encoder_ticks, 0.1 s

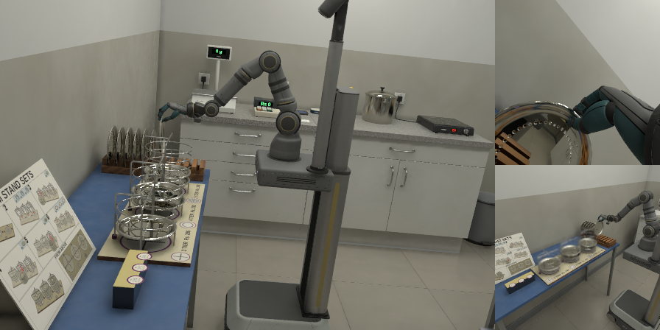R joints 9 17 6 124 -4 -42 1, 595 -7 1061, 69 0 -72, 72 0 69, 0, tips 12 34 104, 17 45 105, 4 45 105. Torso joints 584. Base. Camera 329 2054 1511, -5 -96 -29, -99 3 10
2146,2241,2111,3462,1998,1574,2058,0,12,34,104,17,45,105,4,45,105,584,0,0,2048

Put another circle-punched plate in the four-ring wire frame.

2132,2125,2117,3461,2002,1728,2036,0,15,53,97,17,35,100,4,42,104,584,0,0,2048
